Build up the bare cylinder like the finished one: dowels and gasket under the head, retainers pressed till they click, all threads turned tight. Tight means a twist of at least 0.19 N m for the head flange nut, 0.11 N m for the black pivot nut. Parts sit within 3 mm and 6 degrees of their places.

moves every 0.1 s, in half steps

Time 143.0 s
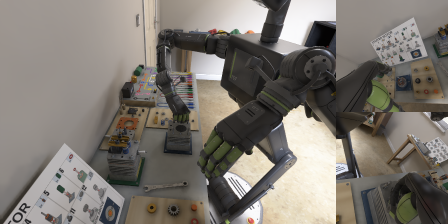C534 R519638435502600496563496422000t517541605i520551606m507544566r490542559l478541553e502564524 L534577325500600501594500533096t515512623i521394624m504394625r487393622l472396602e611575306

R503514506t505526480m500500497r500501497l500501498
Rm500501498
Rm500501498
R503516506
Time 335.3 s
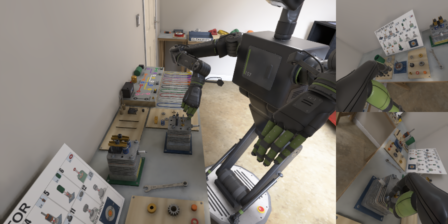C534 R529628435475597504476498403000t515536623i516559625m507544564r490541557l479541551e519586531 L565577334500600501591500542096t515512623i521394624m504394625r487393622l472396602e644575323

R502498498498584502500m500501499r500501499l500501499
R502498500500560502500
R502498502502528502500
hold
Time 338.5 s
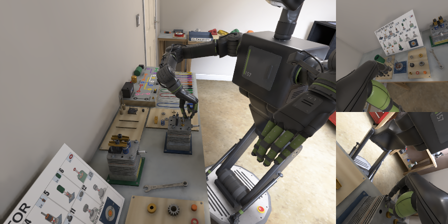C534 R528628435503596474600499506003t515534624i516560625m506543572r490540564l479539558e513582516 L565577334500600501591500542096t515512623i521394624m504394625r487393622l472396602e644575323

R500498502500506500500t502512496i502487495m500500497r500500497l500501498
R502498502500528500500m500500497r500500497l501500497
R502500504500554500500t501511497i502488496m500500497r500500497l501501498
R504500504500574500500m500500497r500500497l501501498e518492565
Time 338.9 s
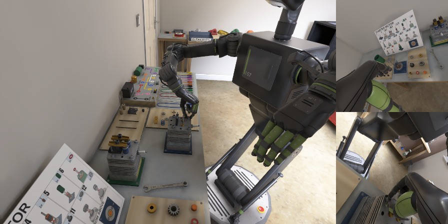C534 R528629435495597475598499479000t514536623i516558625m506544569r491540561l479540555e514582521 L565577334500600501591500542096t515512623i521394624m504394625r487393622l472396602e644575323

R504500504500586502500l500500498
R504500504500590502500m500500497r500501497l500500498
R504500502498590500500
R506500502498586500500t504511497m500500497l500501498
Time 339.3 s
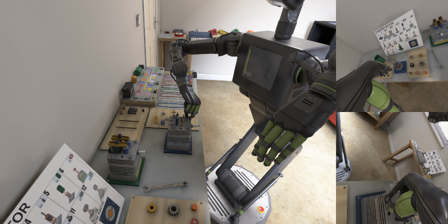C534 R528628435480596483564499423000t513536623i516559625m507544565r491541558l479540553e519580535 L565577334500600501591500542096t515512623i521394624m504394625r487393622l472396602e644575323

R504500502498580500500m500501498r499501499
R504502502500580500500e508522506
R506502500500580500500
R504500500500582500500m500501499r500501499l500501499
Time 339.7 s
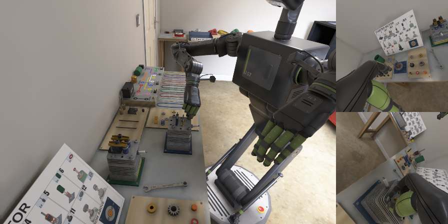C534 R529628435474597496509498400001t514536624i516559625m507545563r490542557l479541552e521583536 L565577334500600501591500542096t515512623i521394624m504394625r487393622l472396602e644575323

R502500498500588500500
R502500498500590502500
R502498498500580502500
R502498498500560502500
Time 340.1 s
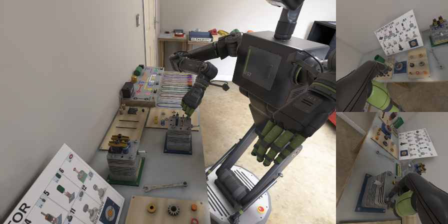C534 R529628435477597510451498413001t514536624i516558625m507545563r490542556l478542551e518594522 L565577334500600501591500542096t515512623i521394624m504394625r487393622l472396602e644575323

R502498500500532502500
hold
hold
R502500502502494500500t504510496i501490496
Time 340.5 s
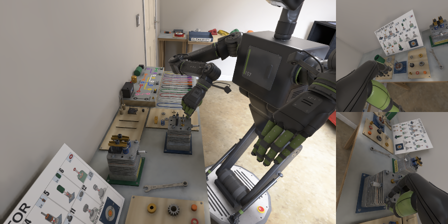C534 R529628435478597512444497417001t514536624i516558625m507545563r490542556l478542551e518596517 L565577335500600501591500542096t515512623i521394624m504394625r487393622l472396602e644575323

R502500504502486500500t502505499i501495499
R502500504500466500500t500499500i500501500
R504500506500444500500t500497500i500503500
R502500508500424500500t500497500
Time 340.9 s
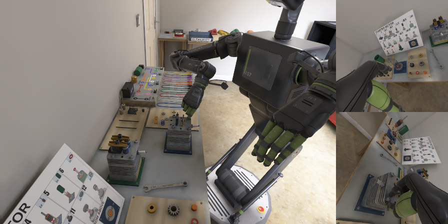C534 R529628435474596505474498404005t514534624i516561625m507545563r490542556l478542551e519592525 L565577334500600501591500542096t515512623i521394624m504394625r487393622l472396602e644575323

R500500508500412498500e508436578
R498500508500412498500t500499500e506436556
R498500508500420498500e503450534
R498500506498424498500
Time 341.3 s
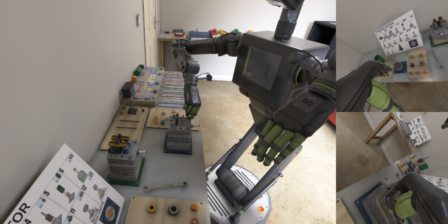C534 R529628436476597490536499407007t514532624i516562625m507545563r490542556l478542551e520580537 L565577335500600501591500542096t515512623i521394624m504394625r487393622l472396602e644575323

R496500504500424498500
R496500504500420500500
R498500502500418500500
R498498502500408500500
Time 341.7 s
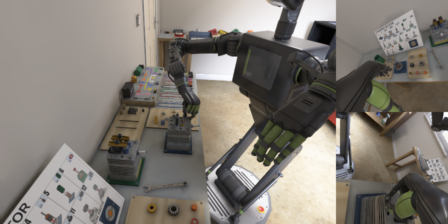C534 R528629435486596478582499443007t514532624i516562625m507545563r490542556l478542551e518578533 L565577335500600501591500542096t515512623i521394624m504394625r487393622l472396602e644575323

R498498502500396500500
R498498502500404498500
R498498500500420500500
R500496500500452500500
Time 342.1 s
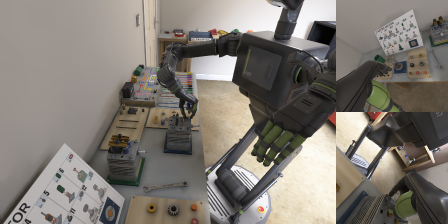C534 R528629435502596474600499505007t514532624i516562625m507545563r490542556l478542551e513581518 L565577334500600501591500542096t515512623i521394624m504394625r487393622l472396602e644575323

hold
R502498504t500499500m500500501
R502500504500500502500t501499500m500501503r500498503l500499501
Rt501498500i499501500m500498507r500498506l501498505
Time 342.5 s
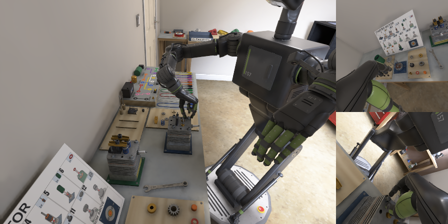C534 R528629435503597474600499508008t514531624i516562625m507546564r490541558l478541551e513581516 L565577335500600501591500542096t515512623i521394624m504394625r487393622l472396602e644575323

R500498502t501504501i500497501m500498511r500498510l501497509
Rt501504501
R500498502500498502500i501496500r500500504
Rt501504498i501495498m499500501l500501500
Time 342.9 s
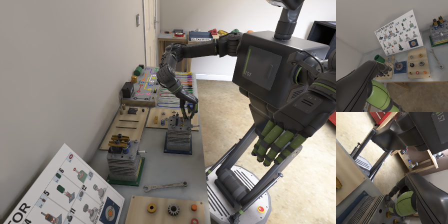C534 R528628435502597474600500509003t515534625i516560626m507543574r490540566l479539560e512581515 L565577334500600501591500542096t515512623i521394624m504394625r487393622l472396602e644575323

R502500504500502500500t500501499i500497499l500501500
R502500504500524500500t500501500
R502498504500552500500t500504499i500496499
R504498504498574500500t502509497i502491497m500500498r500500498l500500498
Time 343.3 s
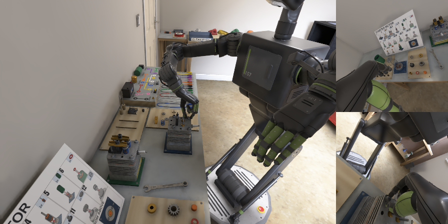C534 R528629435496597475598500483002t514535624i516560626m506543574r490540566l479539560e514581520 L565577334500600501591500542096t515512623i521394624m504394625r487393622l472396602e644575323

R504500504498588500500t502514495i502486495m500500497r500500497
R504500504498592500500i502486495l501500497e524486569
R506500502498590500500t503513496m500500497r500500497
R504500502498586500500m500500497r500500497l501501498
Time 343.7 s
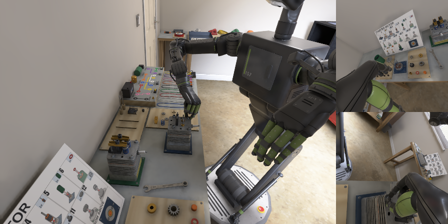C534 R529628435481596482566499425000t513536624i516559625m506544571r490540562l479540556e518579534 L565577334500600501591500542096t515512623i521394624m504394625r487393622l472396602e644575323

R504500502498580500500t504513496m500500497l500500498
R504502502500576500500m500500497r500500497l500500498e510522508
R504502500500578500500
R502500500500580500500t506513496m500500497r500501497l500501498
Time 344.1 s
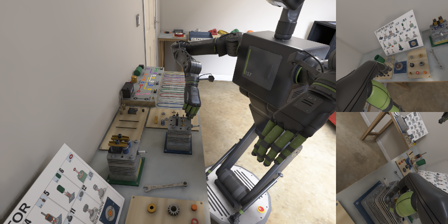C534 R529628435474597495514498401000t512536624i516559625m506544568r490540559l479540554e520582537 L565577334500600501591500542096t515512623i521394624m504394625r487393622l472396602e644575323

R502500498500588500500
R500500498500592502500m500500497r500501498l500501498
R500502500500584502500t502506498i501493497m500500497r499501499
R502502500500570500500t501507498i501492497m500501498
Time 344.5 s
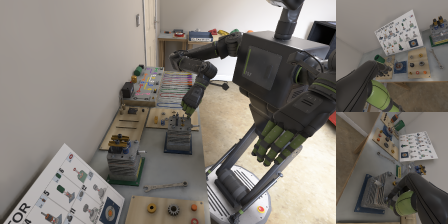C534 R529628435476597509454497411000t514541622i517554624m506544564r490541557l479541552e518592523 L565577334500600501591500542096t515512623i521394624m504394625r487393622l472396602e644575323

R502502502500540500500m500501498r500501499l500501499
Rr500501499
Rt503505498i501495498
Rt502502499i500498499r500501499
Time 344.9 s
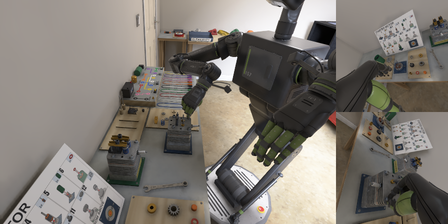C534 R529628435478597511444497417000t513542622i517554624m506545563r490542556l478542551e518596517 L565577335500600501591500542096t515512623i521394624m504394625r487393622l472396602e644575323

Rt502501500i500499500r500501500
Rt502498500i500501500m500500502r500500502l501499501
Rt502493501i499505501m500499503r500499504l501498505
Rt502489502i499509502m500499509r500499506l500499505
Rt501489502i498509502m500499505r500499504l500499504
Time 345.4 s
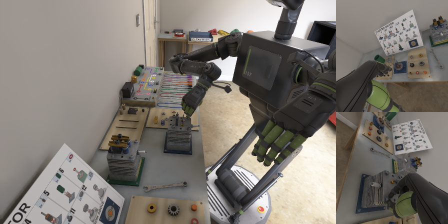C534 R529628435478597512444497417002t515535624i516560625m506544569r490542561l479540556e518595517 L565577334500600501591500542096t515512623i521394624m504394625r487393622l472396602e644575323

Rt501491502i499508501m500500503
Rt500496501m500500502r500500502l500500502
Rt500499500i500501500r500500502l500500502
Rt500501500i500499500m500500502
Rm500500502r500500502
R500496502m500500502l500499501
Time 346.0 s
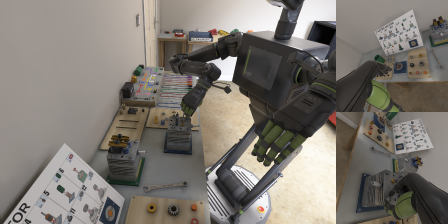C534 R529628435478597512444498417009t515530625i515564625m506544572r490541564l478540558e518596517 L565577334500600501591500542096t515512623i521394624m504394625r487393622l472396602e644575323

R500484502m500500502r500499501
R500468502r500499501e490482490
R492454504498494494500e488466510
R480448507496484486500
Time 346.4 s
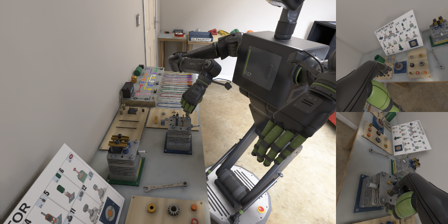C534 R528623435479597511445498416009t515530625i515563625m506544574r490540565l478539559e516592517 L565577334500600501591500542096t515512623i521394624m504394625r487393622l472396602e644575323

R460450509493468474500l501500500
R442456512489454462500
R432460512485448456500
R432468510483448457500
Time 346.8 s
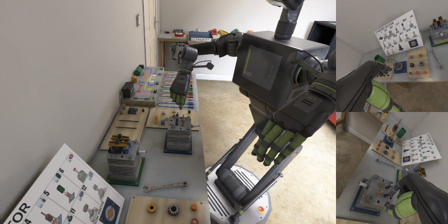C534 R518613436502600502474503404009t515530625i515563625m506544574r490540566l479539559e519583533 L565577335500600501591500542096t515512623i521394624m504394625r487393622l472396602e644575323

R450506506485464468500
R476550503489480484500
R496564502496492494500
R502548502
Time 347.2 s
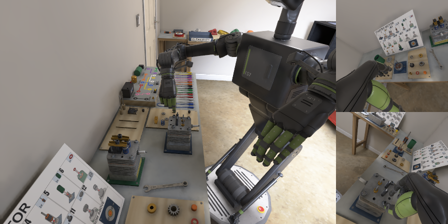C534 R511620437517598496492498400009t515530625i515563625m506544574r490540566l479539559e521586535 L565577334500600501591500542096t515512623i521394624m504394625r487393622l472396602e644575323

R502524502
R502508502
hold
hold
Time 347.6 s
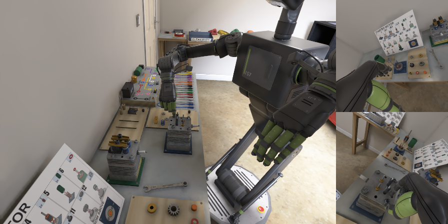C534 R511624437517598496492498400009t515530625i515563625m506544574r490540566l479539559e522588535 L565577334500600501591500542096t515512623i521394624m504394625r487393622l472396602e644575323

hold
hold
hold
R502496502
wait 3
R502506502
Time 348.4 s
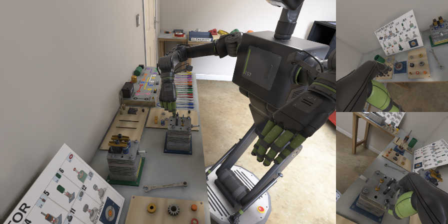C534 R511623437517598496492498400009t515530625i515563625m506544574r490540566l479539559e522588535 L565577335500600501591500542096t515512623i521394624m504394625r487393622l472396602e644575323

R502514502
R500518502
R500518502
hold
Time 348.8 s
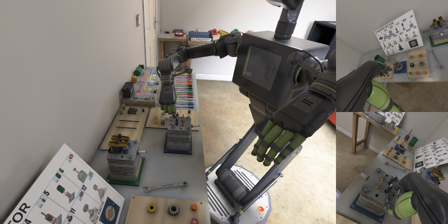C534 R511627437517598496492498400009t515530625i515563625m506544574r490540566l479539559e522589535 L565577335500600501591500542096t515512623i521394624m504394625r487393622l472396602e644575323

R502502502
hold
hold
R500498502t500506500i501495500
hold
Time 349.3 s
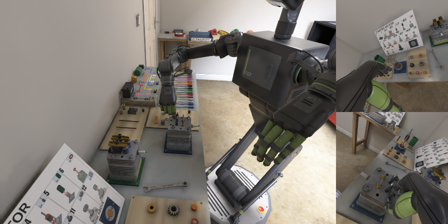C534 R511628437517598496492498400005t515533625i516561626m506544574r490540566l479539559e522589535 L565577335500600501591500542096t515512623i521394624m504394625r487393622l472396602e644575323

Rt500502500i500499500
Rt500505498i500495498m500500499
Rt501510496i501490496m500500497r500500497l500500498
Rt501514495i502486495
R502498502500514500500m500500497r500500497l501500497
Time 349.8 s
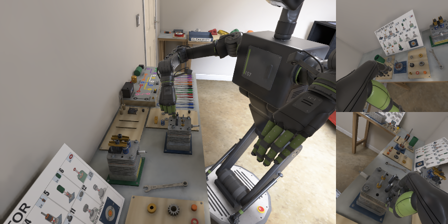C534 R511628437517598496490498400001t515536624i516559625m506544571r490540563l479539558e522589535 L565577334500600501591500542096t515512623i521394624m504394625r487393622l472396602e644575323

R502496504500540500500m500500497r500500497l501501497
R504498504500564500500m500500497r500500497
R504498504502578500500i502488496m500500497r500500497l500500498e512516512
R506498506502586500500m500500497r500500497l500500498
